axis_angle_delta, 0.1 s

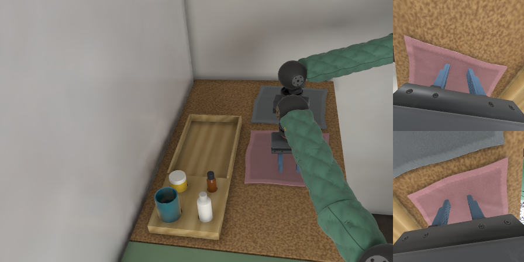R 864 19 53, 0 0 -100, -93 -37 0, 41. L 772 184 47, 0 0 -100, 84 54 0, 41. Base. Camera 346 997 875, 56 -57 -59, -76 -64 -10

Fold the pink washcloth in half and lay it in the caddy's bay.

right position: 0.2 -0.5 -1.0; rotation: -0.01 -0.07 1.00 6.0
left position: 0.6 -1.3 -0.4; rotation: -0.02 0.02 -1.00 3.0
base: 0.0 0.0 0.0
